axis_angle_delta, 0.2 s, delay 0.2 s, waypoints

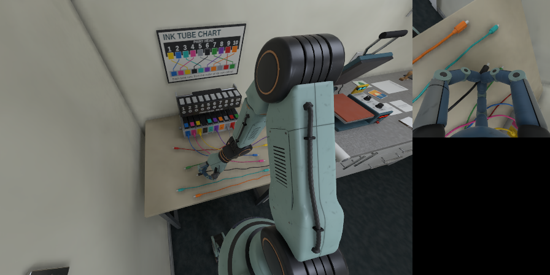R 336 133 900, 4 61 -79, 89 33 30, 2, tips 0 -10 132, 6 3 130, -8 6 132. Base. Head -14 52. Camera 43 191 1556, 60 -15 -78, -25 -97 0

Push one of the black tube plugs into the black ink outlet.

position: 0.5 -0.2 1.7; rotation: 0.14 -0.36 -0.92 0.6; gripper: 0.0; thumb: 0.0 0.6 -0.5; index: -0.7 -0.3 -0.5; middle: 0.9 -0.6 -0.7
base: 0.0 0.0 0.0
head: -0.5 -0.2
